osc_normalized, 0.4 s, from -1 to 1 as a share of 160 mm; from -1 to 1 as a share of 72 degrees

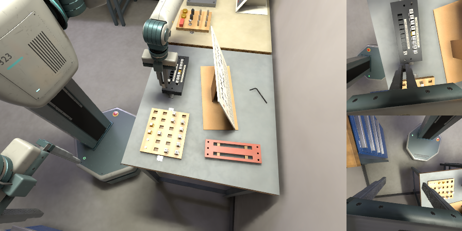R 393 -261 1074, 0 0 -100, 0 100 0, 128. L 411 248 889, 0 -1 -100, 97 26 0, 11. Base. Camera 701 -162 1540, -24 38 -89, 89 44 -5

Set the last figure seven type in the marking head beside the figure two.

[-0.001, 0.004, 0.001, 0.000, 0.000, 0.000, -1.00, -0.026, 0.271, -0.019, 0.000, 0.000, 0.000, 0.89, 0.000, 0.000, 0.000]
